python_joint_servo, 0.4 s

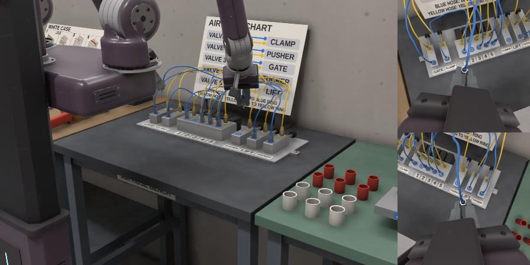R joints 14 18 58 90 -61 -24 16, 472 -206 187, 49 25 -84, 54 -84 6, 13. L joints -4 -6 96 63 -67 -11 45, 472 124 184, 51 -21 -84, -45 -89 -5, 13. Torso joints 909. Base. Camera -730 -1020 621, 73 59 -34, 63 -78 -2
right.servo_j([0.237, 0.312, 1.012, 1.571, -1.067, -0.423, 0.283])
right.gripper.move(0.013)
left.servo_j([-0.061, -0.097, 1.668, 1.093, -1.167, -0.195, 0.784])
left.gripper.move(0.013)
torso.move(0.909)
base.move(0.000, 0.000, 0.000)

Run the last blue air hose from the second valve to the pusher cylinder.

right.servo_j([0.093, 0.395, 1.130, 1.382, -0.768, -0.559, 0.221])
right.gripper.move(0.000)
left.servo_j([-0.207, 0.175, 1.587, 0.944, -0.382, -0.324, 0.230])
left.gripper.move(0.000)
torso.move(0.900)
